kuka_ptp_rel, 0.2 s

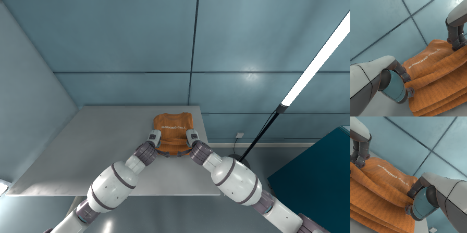R joints 25 33 -44 120 -11 -68 55, 606 -93 89, 34 1 -94, 94 2 34, 5, tips 19 47 151, 30 72 153, 6 74 153. L joints 18 29 -35 121 -11 -66 49, 603 112 90, 34 0 -94, -94 0 -34, 6, tips 26 -47 152, 30 -74 154, 6 -73 153. Torso joints 550. Base. Head 0 43. Camera 136 0 755, 73 0 -68, 0 -100 0

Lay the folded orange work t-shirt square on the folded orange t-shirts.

R: PTP_REL {A1 -0.60, A2 -0.08, A3 0.04, A4 0.39, A5 -1.24, A6 -0.09, A7 0.56}
R: GRIP(0.0)
L: PTP_REL {A1 -0.08, A2 -0.11, A3 -0.19, A4 0.15, A5 -0.55, A6 -0.36, A7 -0.14}
L: GRIP(0.0)
